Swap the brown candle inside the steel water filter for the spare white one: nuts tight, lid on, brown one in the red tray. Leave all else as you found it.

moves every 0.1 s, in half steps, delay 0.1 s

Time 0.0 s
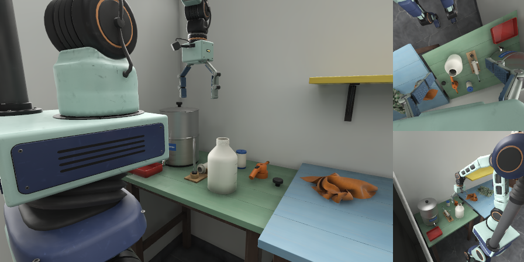C512 R503512434500600500428500569138e471392369

hold
B501502500
B504508500
B508516500
B512523500
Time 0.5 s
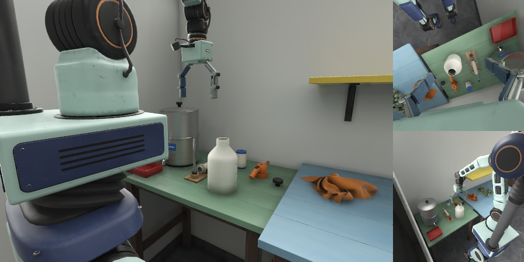C512 R502512437500600500428500569138e470392372

B514528500
B516531500
B516531500
B515529500
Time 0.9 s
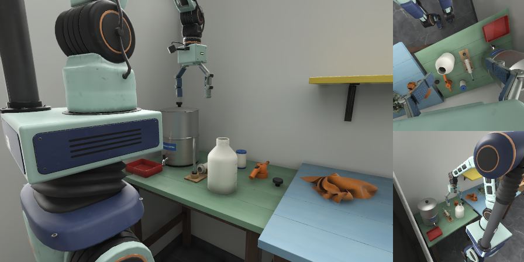C512 R496512451500600500428500569138e465392386

B513525500
B510519500
B505511500
hold
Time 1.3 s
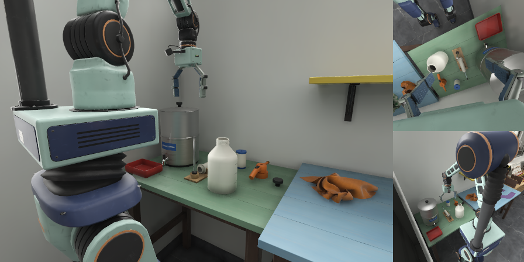C512 R493512461500600499428500569138e462392396

hold
hold
hold
hold
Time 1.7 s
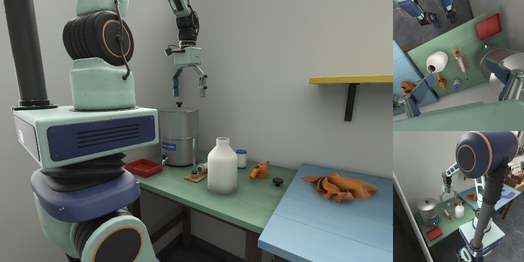C512 R493512460500600500428500569138e462392395

R492498530500514500460
R484496563500530500460
R478496587500534500460
R475496596500534500460
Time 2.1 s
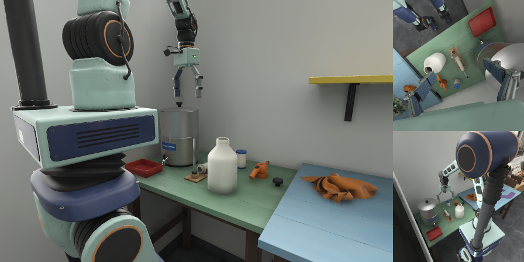C512 R490511472500600499441500581118e463395403

R475494596500534500460
R475494596503534500460
R475496596503534500465
R475496596503534500500
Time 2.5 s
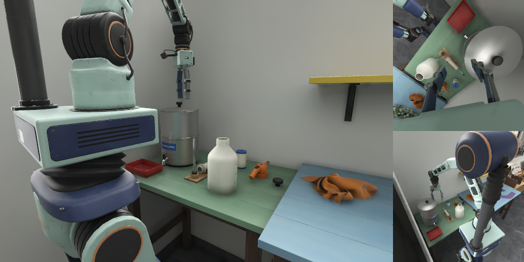C512 R485510493500600499464501593060e463402418

R474496597502534499500
R476494593502534499500
R479496581503532500500
R485496565503530500500
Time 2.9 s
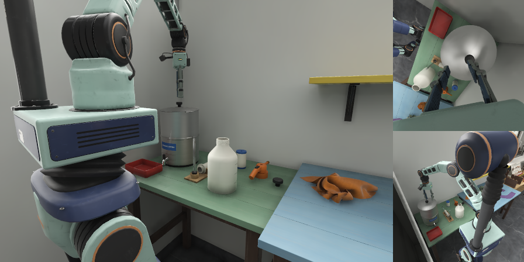C512 R480509514500600499489501599054e461413432

R489498537503520500500
hold
R502498499
hold
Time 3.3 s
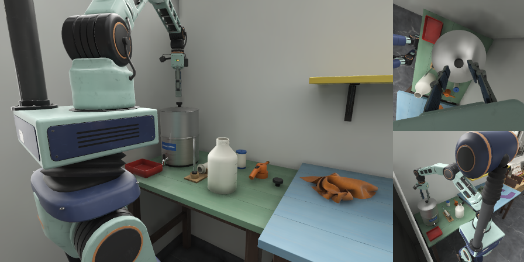C512 R479509518500600500498500600054e460416435

hold
hold
R501522502
R501544502
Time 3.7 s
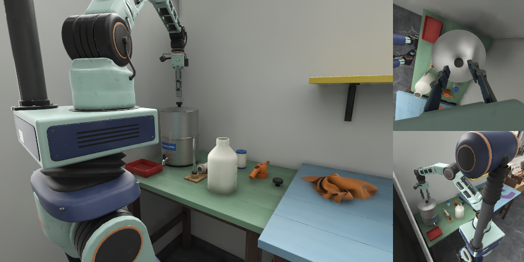C512 R479510518500600501498499600054e460416436

R500548503
R500538503
R500524500
R500514500
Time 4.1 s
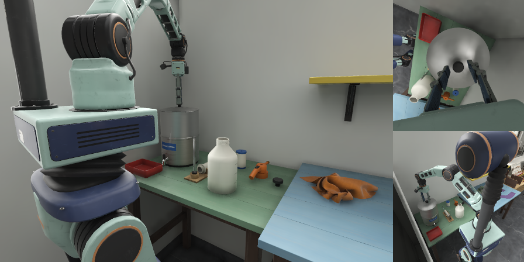C512 R479519519500600500498500600054e460419438

hold
hold
R500500500498500501460
R500500500498500501460
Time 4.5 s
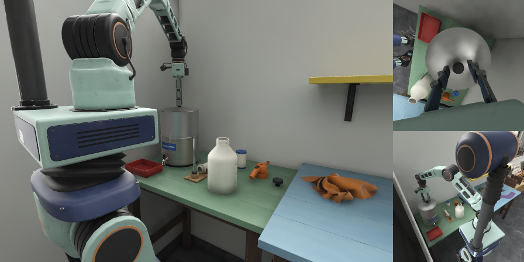C512 R479520519500600500498500600052e460419438

R500500500500500500460
R500500500500500500460
R500500500500500500469
hold
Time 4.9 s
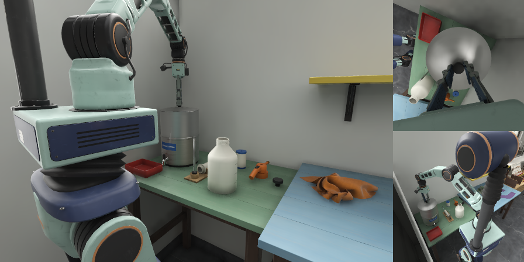C512 R479520519500600500498500600031e461420438

hold
hold
R502462499500512500500
R504426492500522500500
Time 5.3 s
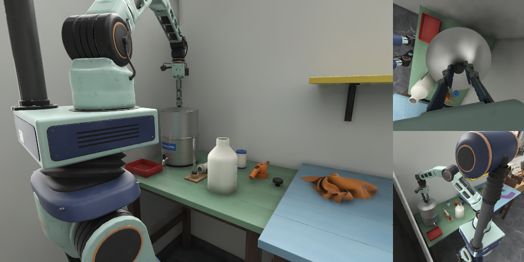C512 R479517519500600499501501600030e460419438

R518416467502526499500
R537434442500526500500
R552462421498526501500
R559490411498526501500
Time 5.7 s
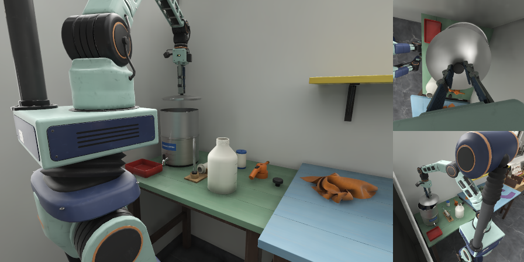C512 R486503507500600500521500598030e460408427

R560510408499526498500
R560516408499526498500
R560522408497526500500
R560526408498526501500
